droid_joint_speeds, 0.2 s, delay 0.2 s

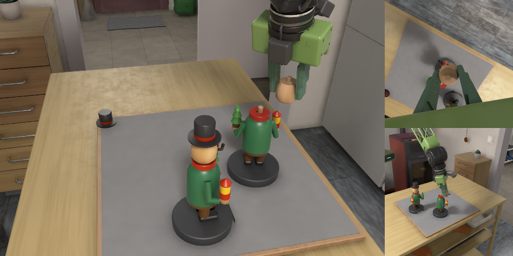R joints 12 50 83 14 36 -45, 1020 -178 1008, 23 9 -97, 38 -93 0, 36. Torso joints 736. Camera 576 -571 1319, 44 70 -56, 85 -53 0

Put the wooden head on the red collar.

[0.01, -0.08, 0.16, 0.14, 0.05, -0.64, 0.70, -0.001]
